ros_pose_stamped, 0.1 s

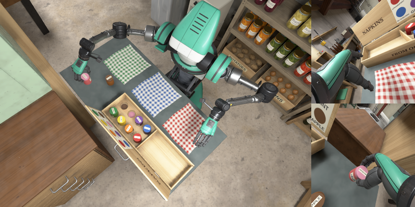R 635 -432 162, 1 0 -100, 100 -5 1, 42, tips 15 16 124, 24 73 125, 6 73 125, -10 43 56, -22 42 51. L 523 328 155, 34 2 -94, -94 -7 -34, 96, tips 15 12 123, 21 -106 124, 4 -106 125, -13 -107 122, -28 -104 102. Base. Camera 902 237 1264, -33 -18 -93, -59 81 5
right_pose: {position: {x: 0.6347, y: -0.4319, z: 0.1617}, orientation: {x: 0.723, y: 0.690, z: 0.004, w: 0.004}}
right_gripper: {position: 0.0416}
right_thumb: {thumb_x: 0.0153, thumb_y: 0.0161, thumb_z: 0.1244}
right_index: {index_x: 0.0243, index_y: 0.0727, index_z: 0.1253}
right_middle: {middle_x: 0.0063, middle_y: 0.0728, middle_z: 0.1252}
right_ring: {ring_x: -0.0101, ring_y: 0.0432, ring_z: 0.0556}
right_little: {little_x: -0.0220, little_y: 0.0423, little_z: 0.0508}
left_pose: {position: {x: 0.5226, y: 0.3284, z: 0.1545}, orientation: {x: -0.723, y: 0.669, z: -0.122, w: 0.126}}
left_gripper: {position: 0.0960}
left_thumb: {thumb_x: 0.0151, thumb_y: 0.0120, thumb_z: 0.1231}
left_index: {index_x: 0.0211, index_y: -0.1057, index_z: 0.1242}
left_middle: {middle_x: 0.0040, middle_y: -0.1062, middle_z: 0.1253}
left_ring: {ring_x: -0.0125, ring_y: -0.1069, ring_z: 0.1215}
left_little: {little_x: -0.0281, little_y: -0.1044, little_z: 0.1022}
base: {forward: 0.0000, left: 0.0000, turn_left: 0.000}

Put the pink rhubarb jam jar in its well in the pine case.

right_pose: {position: {x: 0.6325, y: -0.3794, z: 0.1620}, orientation: {x: 0.693, y: 0.721, z: 0.004, w: 0.001}}
right_gripper: {position: 0.0270}
right_thumb: {thumb_x: 0.0170, thumb_y: 0.0368, thumb_z: 0.1205}
right_index: {index_x: 0.0229, index_y: 0.0637, index_z: 0.1234}
right_middle: {middle_x: 0.0061, middle_y: 0.0620, middle_z: 0.1221}
right_ring: {ring_x: -0.0104, ring_y: 0.0426, ring_z: 0.0557}
right_little: {little_x: -0.0213, little_y: 0.0415, little_z: 0.0515}
left_pose: {position: {x: 0.5223, y: 0.3284, z: 0.1549}, orientation: {x: -0.723, y: 0.669, z: -0.123, w: 0.126}}
